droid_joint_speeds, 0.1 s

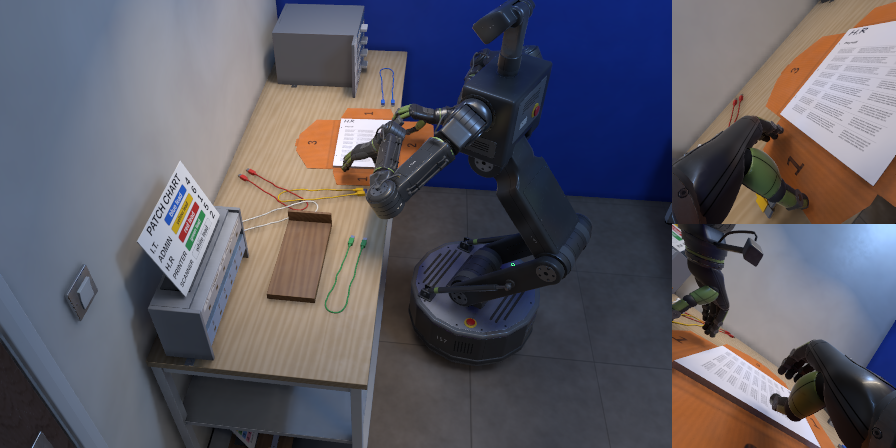R joints 58 37 -110 132 -45 -71 97, 380 21 76, 64 41 -65, 54 36 76, 30, tips 15 23 124, 21 69 125, 4 69 125, -13 69 121, -28 71 109. L joints 29 66 -48 141 27 -85 75, 374 252 40, 2 0 -100, -98 -18 -2, 96, tips 17 8 124, 21 -106 124, 4 -104 126, -13 -107 122, -28 -104 102. Torso joints 371. Base. Camera -576 1599 1351, 45 -56 -69, -80 -60 -4

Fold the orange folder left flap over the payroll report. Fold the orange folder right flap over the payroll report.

[0.01, 0.03, 0.03, 0.10, 0.05, -0.03, -0.07, 0.68, 0.000, 0.000, 0.000, 0.000, 0.000, 0.000, 0.000, 0.000, 0.000, 0.000, 0.000, 0.000, 0.000, 0.000, 0.000, 0.06, 0.00, 0.05, 0.02, 0.10, -0.06, -0.03, 0.00, -0.005, 0.024, -0.014, 0.000, 0.000, 0.000, 0.000, 0.000, 0.000, 0.000, 0.000, 0.000, 0.000, 0.000, 0.000, 0.001, 0.000, 0.000, 0.00]
